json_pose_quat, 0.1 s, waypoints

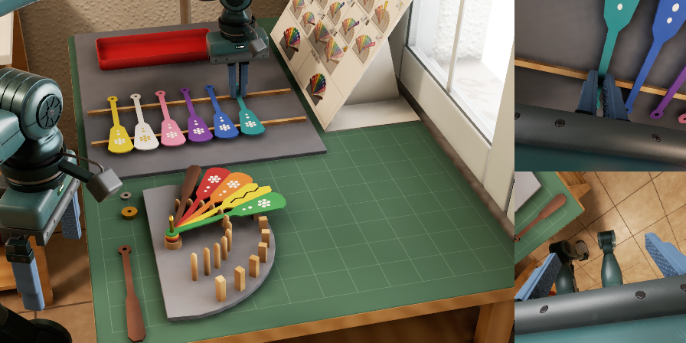R 385 -158 197, 0 0 -100, 0 -100 0, 110. L 471 557 28, 0 1 -100, -93 -38 0, 9. Base. Camera 715 -800 808, -12 81 -58, 99 15 0
{"right": {"position": [0.385, -0.158, 0.197], "rotation": [0.001, -1.000, 0.000, -0.001], "gripper": 0.110}, "left": {"position": [0.471, 0.557, 0.028], "rotation": [0.003, -0.830, 0.557, 0.005], "gripper": 0.009}, "base": [0.000, 0.000, 0.000]}

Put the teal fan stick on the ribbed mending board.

{"right": {"position": [0.385, -0.158, 0.196]}, "left": {"position": [0.471, 0.556, 0.027], "rotation": [0.003, -0.831, 0.557, 0.006], "gripper": 0.000}}
